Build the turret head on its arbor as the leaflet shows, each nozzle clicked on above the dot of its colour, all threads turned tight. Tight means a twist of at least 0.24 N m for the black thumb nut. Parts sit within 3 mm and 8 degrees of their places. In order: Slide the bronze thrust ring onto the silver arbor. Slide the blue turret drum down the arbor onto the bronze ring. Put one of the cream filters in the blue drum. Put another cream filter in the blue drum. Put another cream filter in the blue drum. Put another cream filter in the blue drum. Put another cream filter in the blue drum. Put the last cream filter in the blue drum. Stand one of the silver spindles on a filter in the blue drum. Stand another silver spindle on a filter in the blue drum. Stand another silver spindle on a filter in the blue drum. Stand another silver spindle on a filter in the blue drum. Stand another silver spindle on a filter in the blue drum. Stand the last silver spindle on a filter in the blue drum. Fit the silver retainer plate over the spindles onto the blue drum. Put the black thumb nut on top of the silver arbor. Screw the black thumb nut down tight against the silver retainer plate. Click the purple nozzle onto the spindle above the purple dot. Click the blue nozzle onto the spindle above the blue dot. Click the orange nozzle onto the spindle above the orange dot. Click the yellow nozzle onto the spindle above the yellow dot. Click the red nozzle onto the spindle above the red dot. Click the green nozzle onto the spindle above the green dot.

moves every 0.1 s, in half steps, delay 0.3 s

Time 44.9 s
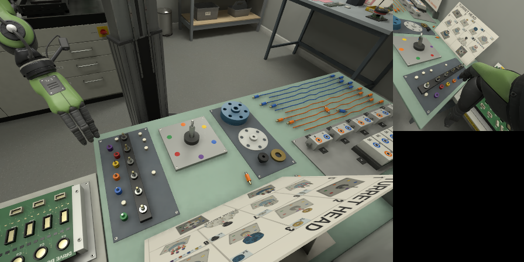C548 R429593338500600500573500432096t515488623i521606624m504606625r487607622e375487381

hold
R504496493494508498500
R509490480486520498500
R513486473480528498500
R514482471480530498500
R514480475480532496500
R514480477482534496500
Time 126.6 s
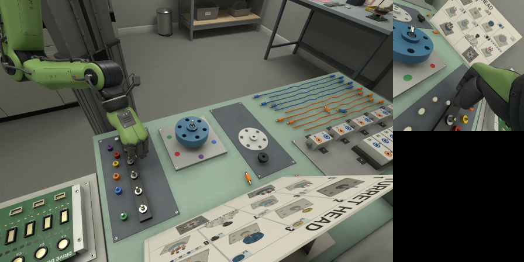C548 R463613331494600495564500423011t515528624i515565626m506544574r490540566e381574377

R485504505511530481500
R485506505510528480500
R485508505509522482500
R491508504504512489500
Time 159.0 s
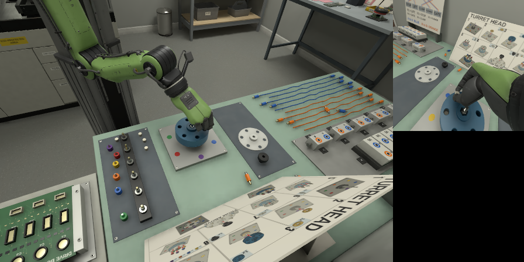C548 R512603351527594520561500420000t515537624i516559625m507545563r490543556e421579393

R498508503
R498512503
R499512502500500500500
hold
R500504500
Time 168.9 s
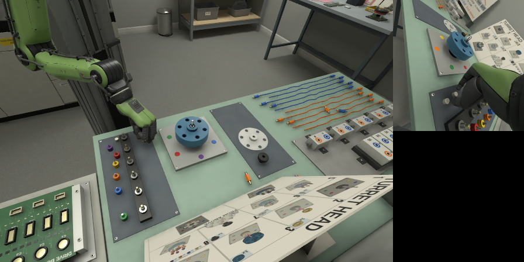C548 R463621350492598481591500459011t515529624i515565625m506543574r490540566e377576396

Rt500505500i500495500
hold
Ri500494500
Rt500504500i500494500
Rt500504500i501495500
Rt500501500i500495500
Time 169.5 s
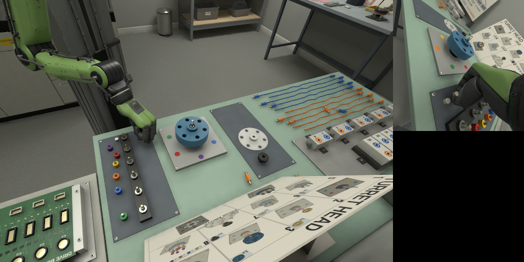C548 R463621350492598481591500459005t515533624i515561626m506543574r490540566e377576396

Rt501503499i501495498
Rt501508497i502491496m500500497r500500497
R502488501t501509497
R506464501t500510497i501492497m501500497r500500497
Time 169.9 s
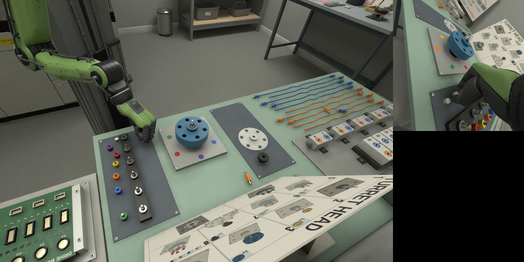C548 R463621350492598481591500459002t515534625i516558626m506543574r490540566e377576396

R517446506m501500497r500500497
R537436513500494500500t501509498m500500497r500500497
R558440521500488500500m500500497r500500497
R576452525500482500500
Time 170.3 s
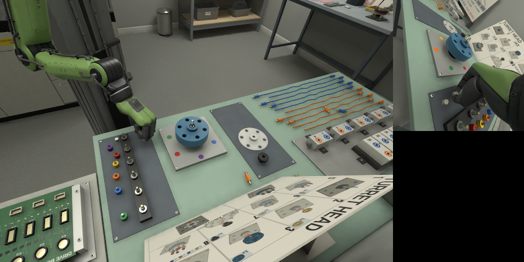C548 R464616350492598481591500459000t515535624i516557625m506544571r490540563e379577396

R587466529500476500500m500500497r500501497
R591474531500474500500
R586478531500474500500
R580484527500476500500m500500497r500501498
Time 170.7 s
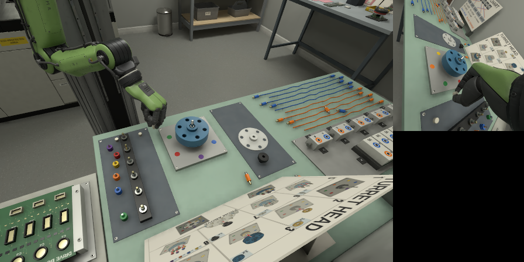C548 R474606354493598480594499466000t515535624i516557625m507544568r490540560e391580399

R564494522500480500500
R542506516500488500500
R522510511500494500500m500501499r500501500
hold
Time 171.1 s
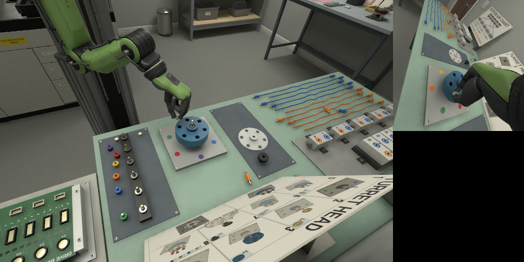C548 R492602360497598479599500484000t515535624i516557625m507544565r490541557e411581404

hold
hold
hold
hold
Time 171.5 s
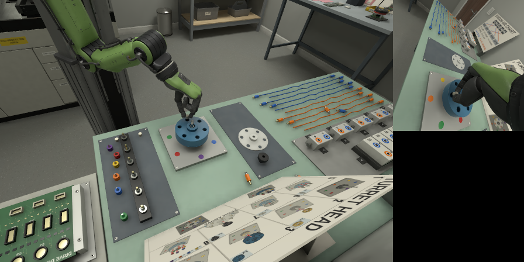C548 R498603362498598479600500491001t515535624i516557625m507545563r490543556e416580406

R499502502500500500500
hold
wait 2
R503504499
R501508498
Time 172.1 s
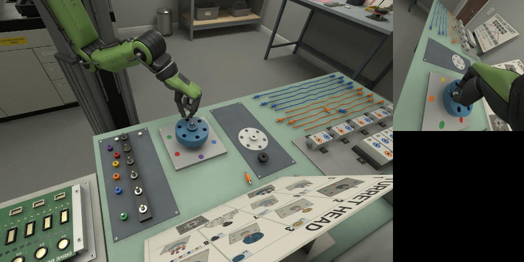C548 R498603362498598479600500491001t515535624i516557625m507545563r490543556e416580406

R500512500
R500512500500502500500
R500508500
hold
hold
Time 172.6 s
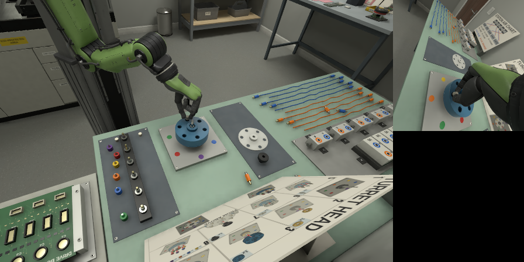C548 R498605362498598479600500491001t515535624i516557625m507545563r490543556e415580406

R500504500t500504499i501495499
Rt500499500i500499500
Rt500498500i500502500
R498500499t500498500i499503500
R492488498t500497500i499505500
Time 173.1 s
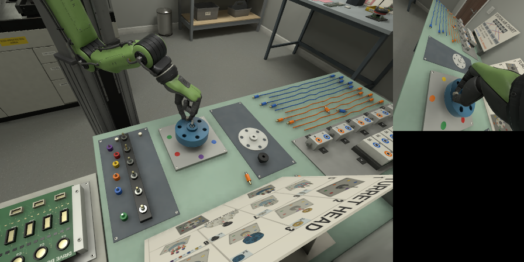C548 R498605362498598479599499490001t515535624i516557625m507545563r490543556e415580406

R480478498500504500500t500497500
R459480494505516499500i499503500m500500502r500499503
R436494490508526498500i500502500m500500504r500498506
R426506488511534497500m500499504r500497507
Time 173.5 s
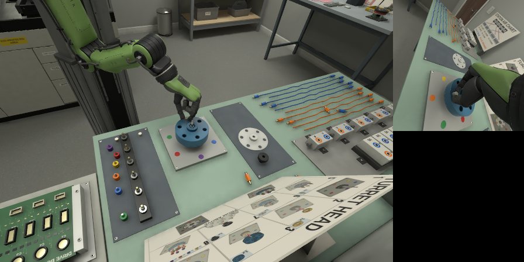C548 R497604361498598479599500490006t515531625i515560625m507545563r490543556e414580406

R424514487513536498500m500499507r500499506
R424516487512538496500m500500504r500500504
R427518486512538496500m499501504
R427518489512536496500m499500502
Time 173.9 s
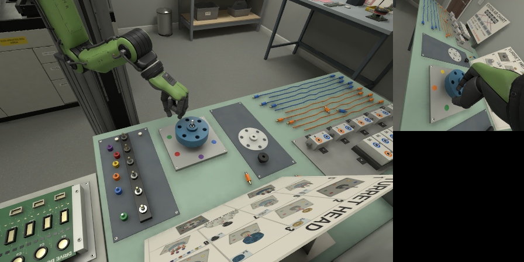C548 R484603360496599486595499470009t515530624i515563626m507544567r490540563e400581403

R428522487510534495500m500500502r500500501
R432530489509530494500m500500502
R439534489508524495500m500500502
R460532492504514498500
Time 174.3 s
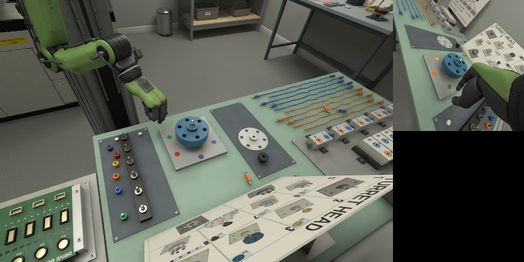C548 R471606358497600495586500449009t515530624i515563626m506544572r490541565e387579400

R481524496
R494514499
hold
R500500500
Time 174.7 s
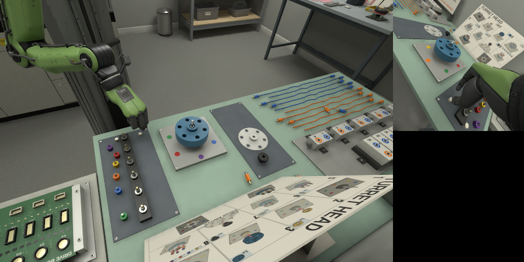C548 R458613356500600500576500435009t515530624i516563626m506544574r490540566e370573397

hold
R502502501t500498500i499502500
R502516501500498500500
R502530501500496500500i500502500
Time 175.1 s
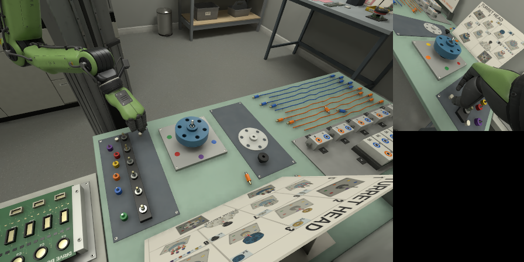C548 R458614356500600500576500435009t515530624i516563626m506544574r490540566e370573397

R502534501
R502526501500498500500
R500514500
hold
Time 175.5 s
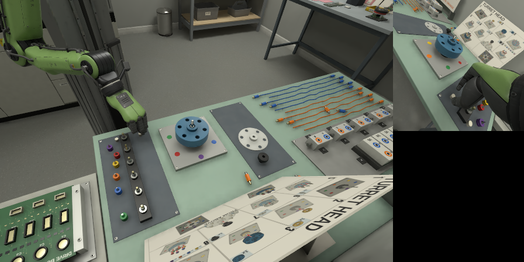C548 R458618356500600500577500436011t515528624i515565626m506544574r490540566e370573398

R500500500
hold
Rt500505500i500496500
Rt500506500i500495500
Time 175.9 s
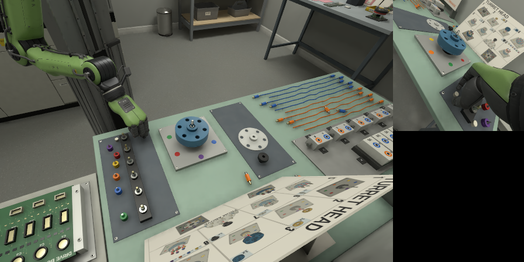C548 R458621356500600500577500436012t515528624i516565626m506544574r490540566e370574399

Ri500494500
Rt500505500i500494500
Rt500504500i500494500
Rt500505500i501494500
Rt501504498i501495498r500500499
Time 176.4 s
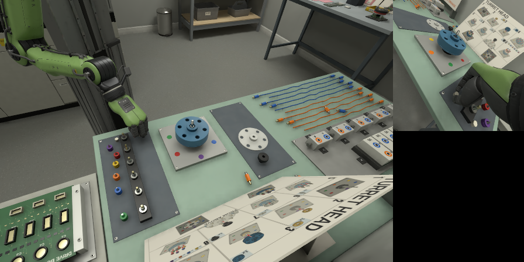C548 R458621356500600500577500436003t515534625i516559626m506544574r490540566e370574399

Rt501508497i502491496m500500497r500500497
R500498500t501509497
R503476499500502500500t501510497i501491497m500500497r500500497
R511452497m500500497r500500497
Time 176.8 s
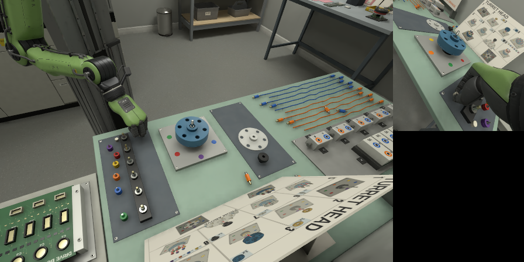C548 R458621356500600500577500436001t515535624i516557626m506544574r490541565e370574399

R532436489500504500500m500500497
R554436484m500500497r500500497
R576448475500500500500
R589462472500496500500m500500497r500501497
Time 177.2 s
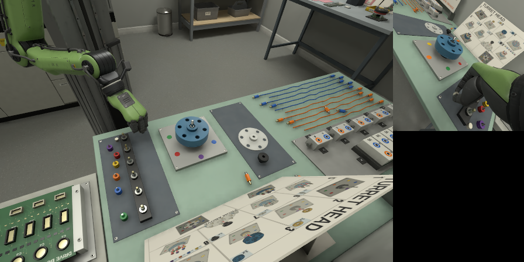C548 R461613356500600500576500435000t515535624i516557626m506544569r490541561e374575396

R595472471500494500500
R595476471500492500500
R588482471500492500500m500500497r500501498
R578488475500492500500
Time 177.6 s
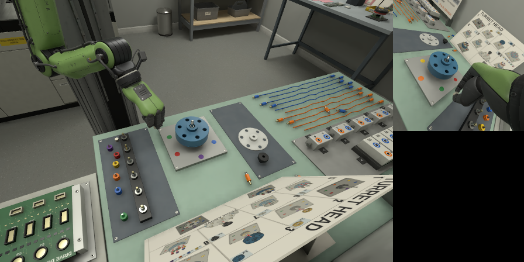C548 R479604350500600500577500436000t515535624i516557626m506544566r490541558e395580392

R557500483500494500500
R534508490498496499500
R515508495
hold
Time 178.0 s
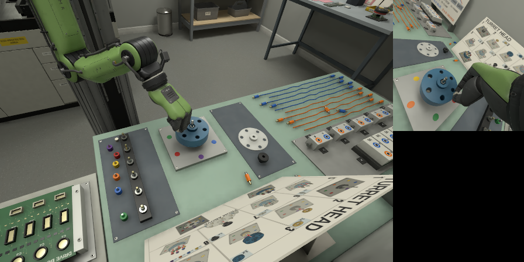C548 R495602345500600500581501441000t515535624i516557626m506545564r490542556e413579388

R500500500500500500500
hold
hold
R500504500
